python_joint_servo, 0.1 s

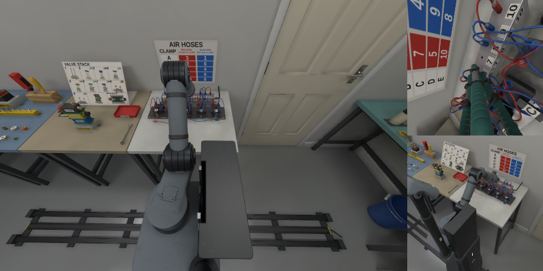R joints 101 -14 38 100 22 -8 13, 50 -763 961, 0 -75 -66, -87 33 -37, 21. Torso joints 721. Base. Head -89 52. Camera -59 93 1548, 1 -61 -79, -100 -1 0
arm.servo_j([1.757, -0.238, 0.659, 1.742, 0.392, -0.135, 0.232])
arm.gripper.move(0.021)
torso.move(0.721)
base.move(0.000, 0.000, 0.000)
head.move(-1.560, 0.908)

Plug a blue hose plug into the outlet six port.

arm.servo_j([1.649, -0.095, 0.566, 1.792, 0.425, -0.039, 0.179])
head.move(-1.559, 0.908)
